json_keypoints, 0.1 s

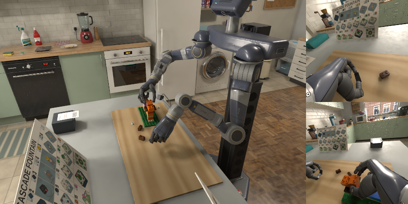R 485 -55 133, 5 70 -71, 100 -8 0, 37, tips 15 20 124, 23 72 126, 7 73 125, -10 40 66, -21 39 59. L 532 198 55, 22 -27 -94, -78 -62 0, 16, tips 17 -25 108, 17 -66 109, 7 -45 63, -10 -42 56, -22 -42 51. Base. Camera 767 972 699, -25 -84 -47, -95 30 -3
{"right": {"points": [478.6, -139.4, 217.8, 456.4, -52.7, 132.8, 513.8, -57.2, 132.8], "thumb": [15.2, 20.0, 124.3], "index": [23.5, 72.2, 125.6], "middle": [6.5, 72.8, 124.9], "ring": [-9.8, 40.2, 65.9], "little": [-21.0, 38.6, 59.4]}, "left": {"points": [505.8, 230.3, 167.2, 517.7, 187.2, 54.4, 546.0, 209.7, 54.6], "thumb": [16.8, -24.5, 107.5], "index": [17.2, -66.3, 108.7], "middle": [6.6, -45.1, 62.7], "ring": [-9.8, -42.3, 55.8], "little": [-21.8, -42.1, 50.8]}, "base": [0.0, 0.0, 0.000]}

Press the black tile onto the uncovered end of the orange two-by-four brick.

{"right": {"points": [477.9, -139.2, 214.0, 459.9, -52.8, 129.0, 509.4, -56.7, 129.0], "thumb": [15.2, 24.0, 124.3], "index": [23.5, 66.2, 125.6], "middle": [6.5, 68.8, 124.9], "ring": [-9.9, 40.2, 66.1], "little": [-20.7, 38.6, 59.4]}, "left": {"points": [501.3, 181.0, 189.8, 510.6, 139.7, 77.0, 529.5, 149.2, 77.1], "thumb": [16.2, -28.6, 105.4], "index": [18.2, -59.3, 105.7], "middle": [6.6, -45.2, 62.2], "ring": [-10.1, -42.2, 55.9], "little": [-21.2, -41.7, 51.0]}, "base": [0.0, 0.1, 0.000]}
